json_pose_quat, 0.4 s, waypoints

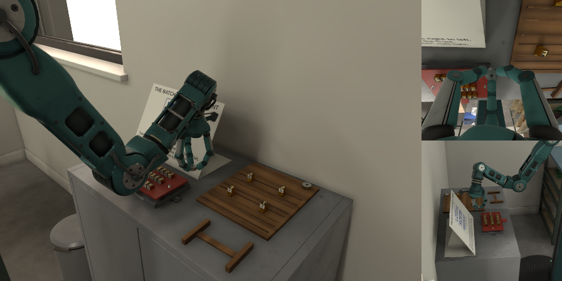R 467 163 977, -6 -6 -100, -23 -97 8, 21, tips 0 -19 152, 16 9 152, -17 10 152. Base. Camera 89 -520 1426, 49 76 -43, 84 -54 0
{"arm": {"position": [0.467, 0.163, 0.977], "rotation": [0.036, 0.992, -0.118, -0.026], "gripper": 0.021, "thumb": [0.000, -0.019, 0.152], "index": [0.016, 0.009, 0.152], "middle": [-0.017, 0.010, 0.152]}, "base": [0.000, 0.000, 0.000]}

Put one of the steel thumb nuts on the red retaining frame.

{"arm": {"position": [0.391, 0.248, 0.977], "rotation": [0.016, 0.985, 0.170, -0.013], "gripper": 0.007, "thumb": [0.000, -0.014, 0.150], "index": [0.008, 0.004, 0.149], "middle": [-0.012, 0.007, 0.150]}, "base": [-0.001, 0.000, 0.000]}
